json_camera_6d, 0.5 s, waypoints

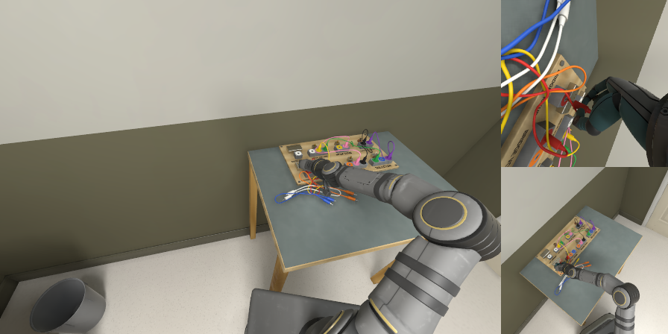R 244 -9 836, 44 -8 90, -88 -27 40, 2, tips 16 27 90, 16 47 92, 6 38 53. Base. Camera 654, 0 -70 -71
{"arm": {"position": [0.244, -0.009, 0.836], "rotation": [-0.206, 0.960, 0.191, -0.875, -0.268, 0.403], "gripper": 0.002, "thumb": [0.016, 0.027, 0.090], "index": [0.016, 0.047, 0.092], "middle": [0.006, 0.038, 0.053]}, "base": [0.000, 0.000, 0.000]}

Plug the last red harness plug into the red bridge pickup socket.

{"arm": {"position": [0.243, -0.006, 0.840], "rotation": [-0.201, 0.960, 0.195, -0.876, -0.265, 0.404], "gripper": 0.000, "thumb": [0.016, 0.033, 0.088], "index": [0.017, 0.042, 0.089], "middle": [0.006, 0.038, 0.053]}, "base": [0.000, 0.000, 0.000]}
